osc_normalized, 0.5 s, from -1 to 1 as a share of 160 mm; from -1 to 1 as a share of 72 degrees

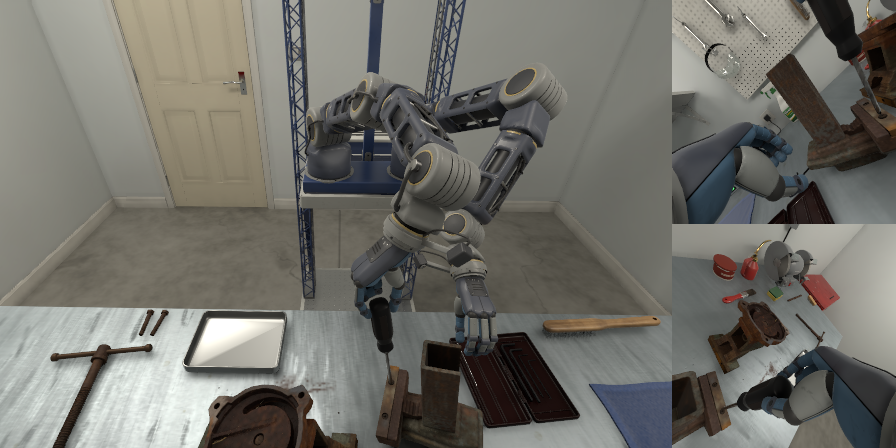R 873 -35 259, 8 17 -98, 16 -97 -16, 14, tips 12 21 104, 13 58 105, 5 38 53, -9 36 47. L 837 134 132, 42 -7 -90, -90 -9 -42, 30, tips 13 -18 105, 18 -61 105, 3 -60 105, -10 -61 102. Camera 1237 -97 667, -82 -1 -57, -2 100 0

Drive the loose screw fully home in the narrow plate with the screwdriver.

[-0.001, -0.014, 0.073, -0.004, -0.034, 0.196, 1.00, 0.008, 0.006, 0.000, 0.000, 0.000, 0.000, 0.000, 0.000, 0.000, 0.000, 0.000, 0.000, 0.003, 0.000, -0.002, 0.000, 0.000, 0.000, 0.25, 0.000, 0.000, 0.000, 0.000, 0.000, 0.000, 0.000, 0.000, 0.000, 0.000, 0.000, 0.000]
